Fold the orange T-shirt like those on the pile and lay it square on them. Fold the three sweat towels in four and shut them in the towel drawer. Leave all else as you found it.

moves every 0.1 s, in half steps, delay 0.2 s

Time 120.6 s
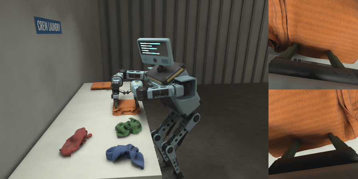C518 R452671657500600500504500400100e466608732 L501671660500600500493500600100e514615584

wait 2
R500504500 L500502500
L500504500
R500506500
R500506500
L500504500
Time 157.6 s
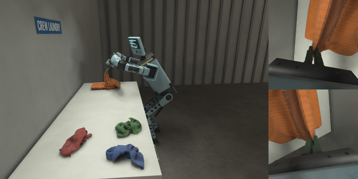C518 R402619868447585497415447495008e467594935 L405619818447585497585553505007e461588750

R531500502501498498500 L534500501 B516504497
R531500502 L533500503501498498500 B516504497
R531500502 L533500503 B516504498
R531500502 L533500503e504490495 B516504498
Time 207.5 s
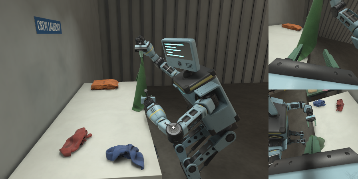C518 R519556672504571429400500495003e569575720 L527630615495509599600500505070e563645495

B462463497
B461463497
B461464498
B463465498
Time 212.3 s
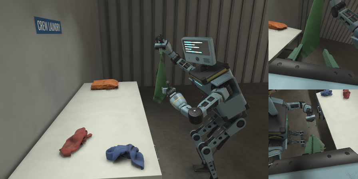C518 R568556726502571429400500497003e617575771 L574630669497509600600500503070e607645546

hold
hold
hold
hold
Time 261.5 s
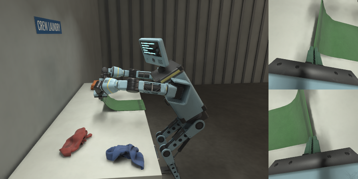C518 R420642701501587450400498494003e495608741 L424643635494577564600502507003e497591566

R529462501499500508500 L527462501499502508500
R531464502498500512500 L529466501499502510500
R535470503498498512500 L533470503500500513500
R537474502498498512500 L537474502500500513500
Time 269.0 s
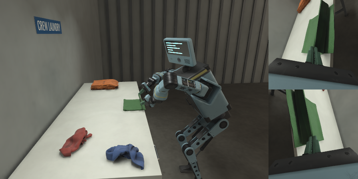C518 R506655707435553446439421496003e599618788 L510655641436547560561579503003e561580551

R465462499501500490500 L465462499501500490500e512474502
R465462499501502490500 L465462497499500489500e511474506
R465462499501502490500 L465462497499500489500e511470510
R465462499501500490500 L465460499501500490500e511464518
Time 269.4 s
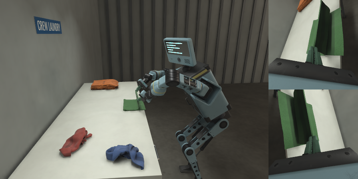C518 R499646707439558446433426496003e591617785 L503647640440552561567574504003e564575550

R465462499501500492500 L465462499501500490500e512460527
R465460499501500492500 L465460497501498492500e512458534
R465460499501500492500 L467460497499498491500
R465458499501502492500 L467458497498500493500
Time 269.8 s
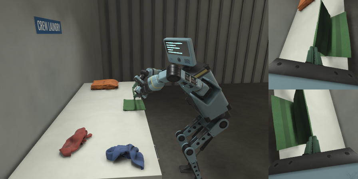C518 R491638706444563446428431495003e582616781 L495638640443555561572569505003e567566555

R466460499503502492500 L467460497500500494500
R466460499502500494500e462478474 L467460497501500492500
R465460499500500494500 L465462497501500492500
R463462498501502492500 L463462498501500492500e500490532
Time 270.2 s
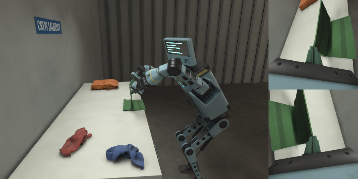C518 R483629706447566447424435495003e574612776 L487629639447559561576565504003e569558565

R458466498501502492500 L458466498501500492500e491504520
R454472497501500492500 L455474495501498492500e485512518
R451482496501500492500 L453484495501498492500e478522520
R448492497503502491500 L449492495501500492500e471532522
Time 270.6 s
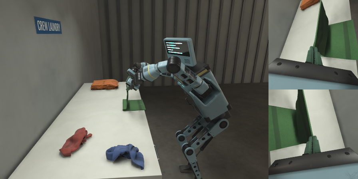C518 R474621705452569447420440495003e565608768 L478621639450561561580560505003e568558571

R446500496503502492500 L446500496501500492500e466542524
R444502496501500492500 L446504496501500492500e464548526
R446508498501500492500 L448508497501500490500e464554530
R456512498501502492500 L456510498501498490500e467554529
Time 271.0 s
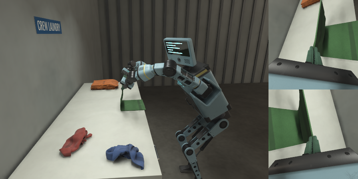C518 R463620704457573447416446495003e555605756 L467621638455564562584554505003e561567576

R493518502502502494500 L494520500e488522498
R530520504 L531522502e508486469
R549522504 L548518502499500502500
R552526503499500502500 L550522502499502502500
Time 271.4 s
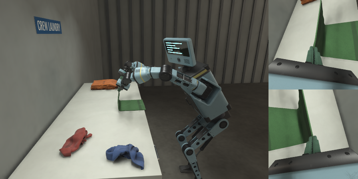C518 R460624704459575448414449495003e553606753 L465624638457566562586550506003e558572576

R546530503498498506500 L544530502501502504500
R541536503497498508500 L541534503499500508500
R541536503497500508500 L541534503499500508500
R541534503499500508500 L539534503499500508500
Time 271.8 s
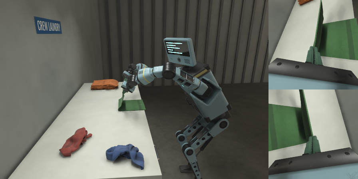C518 R470631705456573447416446495003e562611765 L475631639455564562584554505003e562567570

R539536503499500508500 L538536500499500508500
R537538502499500508500 L538538500499500508500
R537538502499498508500 L537538502499500508500
R539536503499498508500e540508531 L539536503499500508500
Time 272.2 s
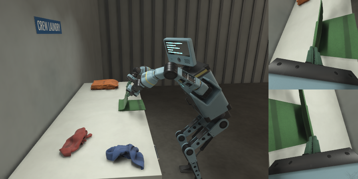C518 R479639705451570447420440495003e571616773 L483639639450562561580559505003e563567564

R539534503499500510500e541506529 L539534503499502510500
R539534503498500512500e542510527 L539536503500502513500
R540536501498500512500e540508524 L537536502500500513500
R537538502498500512500 L537536502500500513500
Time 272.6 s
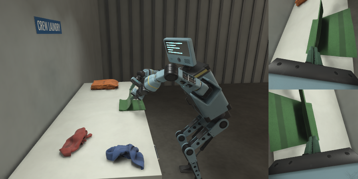C518 R488646706446565447425434495003e580618779 L492647640446558561575566504003e563570559

R537534502498500512500 L537534502500500513500
R539534503499500510500 L539536503500500513500e491536478
R539534503500500513500 L539534503500500513500e490544473
R540534501499498515500 L539534503500500513500e489550475
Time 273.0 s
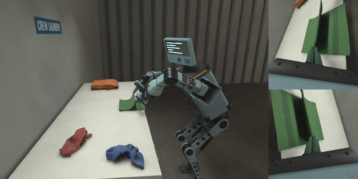C518 R496654706440560447431428496003e589619784 L500655640441553561569573504003e561577555

R542532502497498514500 L539534503499500515500e490558473
R541532503497500514500 L541532503499500515500e491566470
R541532503499500515500 L541530503499500515500e493566477
R542530502499500515500 L539528503499500515500e494566479
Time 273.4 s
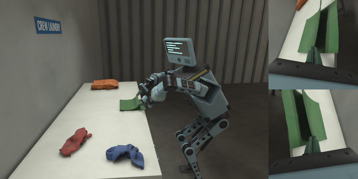C518 R505662707434552446439420496003e597620788 L509662641435547560561579504003e559589549

R534522501499500510500e518502502 L533522503500500513500e498558482
R521512501499500508500e510496501 L521512501501500509500e500540487
R511508499e508502501 L511512499e498524493
R504502501499498502500 L502502501499500502500e500508500
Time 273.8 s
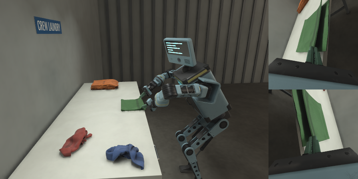C518 R512667707430546446446416497003e603620789 L516667641431541560554584504003e558601545

hold
hold
hold
R504504499 L504504499
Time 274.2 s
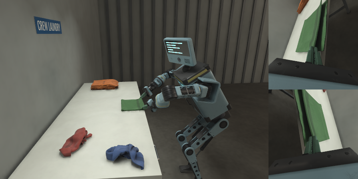C518 R512667707430546445447415497003e603620789 L517667641431541560553585503003e558602545

R509510499 L511510499e502522494
R511512498 L513514500e503532491
R511510498500500500511 L511512499500500500511e504526489
R506506500 L506506500
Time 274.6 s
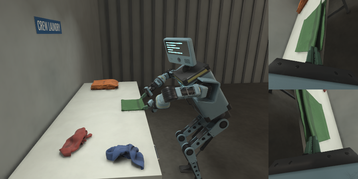C518 R514669707430546445447415497003e604621789 L518669641431541560553585503003e559605544

hold
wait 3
R502500501 L502500501
R509500505500500500503 L508498496500500500503
R515496511500500500505 L516496491500500500504
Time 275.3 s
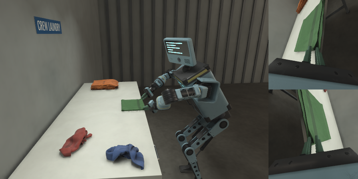C518 R515670707430546445447415497014e605621790 L519670641431541560553585503014e559607543

R522490516 L524490485
R527484520500500500511 L531484483500500500512
R530470519 L530470485
R526460515 L527460488e512466483
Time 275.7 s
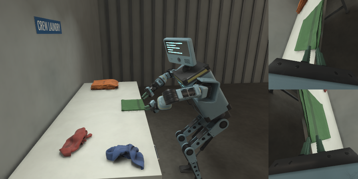C518 R519668710430546445447415496025e610616791 L523668639431541560553585503024e561606539

R516472510 L517472493e508472490
R506492502 L505492498
hold
hold
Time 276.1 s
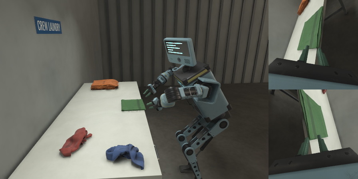C518 R524662713430546446447415496030e615611792 L528662637431541560553585503030e563601537

hold
hold
R491494501502506494503 L495494496495498496503
R484488503505512487506 L489488490489496490506
R481484500507516479500 L484484484482492485500
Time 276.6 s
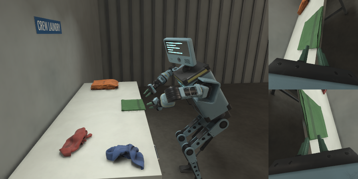C518 R523662713430546446447416497030e614611792 L528662637431542559553584503030e563600538

R480480497508520475504 L481480481476490483504e506418527
R482480496511522474500 L480480478475490481500e511422525
R487482494511522474504 L482480477475490481504e513430523
R491484490509524473500 L485480476475490481500e514436526
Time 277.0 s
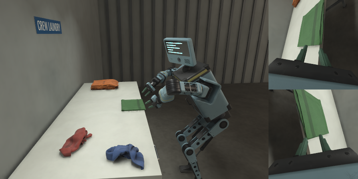C518 R519658713432560458433426501040e607615791 L524658633433557548562578494040e564584542

R493484489509524473503 L486482474475490481503e514444526
R496486488511522474500 L488486475475490481500e512452527
R496488486512522472504 L490488473475488481504e510458527
R499490485510524472500 L493490472475488481500e505474523
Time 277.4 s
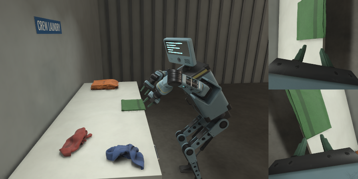C518 R518654710440576474420440509047e593621786 L521654627440574531574566486047e567571548

R502492482509524473504 L494492473475490481504e499488516
R505496479511522474500 L497494472475490481500e494498513
R506498477509522473500 L500496470477490482500e490508509
R508500471506524475500 L503500473479500482500e491518495
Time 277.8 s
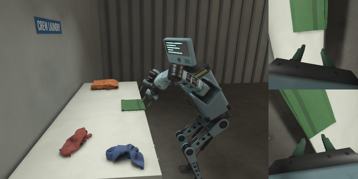C518 R518652706454588489412457520055e576624776 L520652622450586511583552481055e567568552

R511500461504524476500 L505502474483510482500e492530480
R519502443501522477500e442494442 L505502472489518482500e496536467
R526504424498522480500e442474440 L506504470494524481500e501536460
R530504417498522482500e446456441 L506504470493526483500e505528468
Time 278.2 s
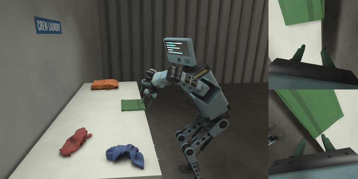C518 R520652698471596499410473535055e563624764 L520652616463593499589536472055e566573548

R533502416497520484500e451456439 L505504474494524485500e506516477
R535502417497518484500e456460436 L506502477494522485500
R535504417497518484500e460474431 L506502477494520485500
R535504417497518484500 L503504478496520486500
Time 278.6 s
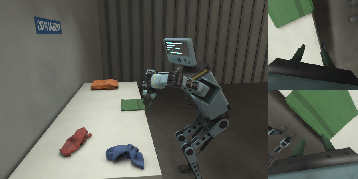C518 R527652680483599501414485549055e552615750 L522652609475597501586522454055e567578542

R537502417497518484500e468488426 L503504478496522486500
R538502418496518486500e474478432 L505504479494522485500
R540504419498520487500e478488429 L507504479494522485500
R543506422499520491500e482500424 L506504481497522490500
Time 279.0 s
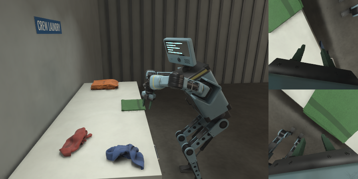C518 R535653661495600501421496561055e544611734 L523653604486599501579511439055e568580539

R543506422499520497500e486502430 L506506481498520493500
R547508423498520499500e490502425 L510508482499520496500
R550510426498522499500e494502426 L512510483499520497500
R554510430498522499500 L514512484499520497500
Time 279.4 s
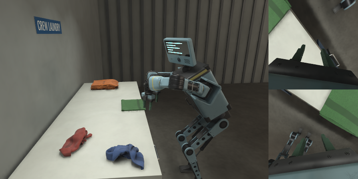C518 R544654643500600500432500573055e541611717 L524654600494600500568504427055e569582537

R555510432498520499500 L518512485499520496500
R557514433500518500500 L520514486499518496500
R559516433500520500500 L521514488499518496500
R562516437500520500500 L521516488499518496500
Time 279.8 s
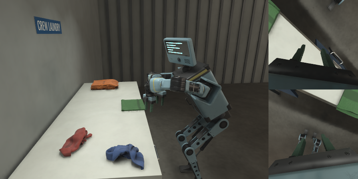C518 R556657628500600500444500583055e541612700 L528657597496600500556502417055e570584533

R560514442498518499500 L520516490499518496500
R547510455498514499500 L517512493499514497500
R534508469500510500500 L512508496499510497500
R518506485
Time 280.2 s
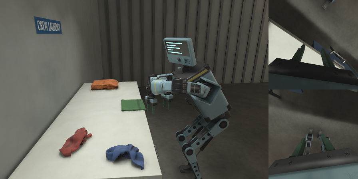C518 R569660614500600500457500590055e544614685 L532660594500600500545500410055e572587531

R506502496498502499500
L500500500
hold
B501500499
